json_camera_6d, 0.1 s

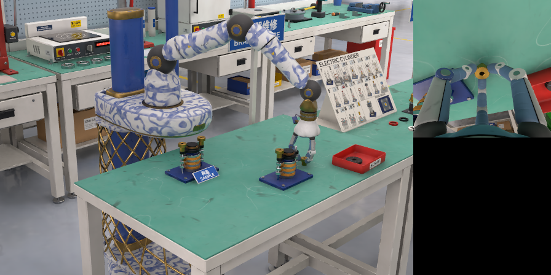R 354 73 2141, -2 94 35, 99 7 -14, 22, tips 0 -20 146, 17 9 146, -16 9 146. Base. Camera 848, 1 -94 -35
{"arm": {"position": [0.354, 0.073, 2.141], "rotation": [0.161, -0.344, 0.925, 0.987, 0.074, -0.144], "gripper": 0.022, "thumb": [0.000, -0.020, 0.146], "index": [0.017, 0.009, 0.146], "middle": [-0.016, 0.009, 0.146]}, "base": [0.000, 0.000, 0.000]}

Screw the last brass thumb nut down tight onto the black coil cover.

{"arm": {"position": [0.354, 0.057, 2.135], "rotation": [0.105, -0.347, 0.932, 0.994, 0.050, -0.093], "gripper": 0.007, "thumb": [0.000, -0.011, 0.143], "index": [0.007, 0.003, 0.141], "middle": [-0.004, 0.003, 0.140]}, "base": [0.000, 0.000, 0.000]}
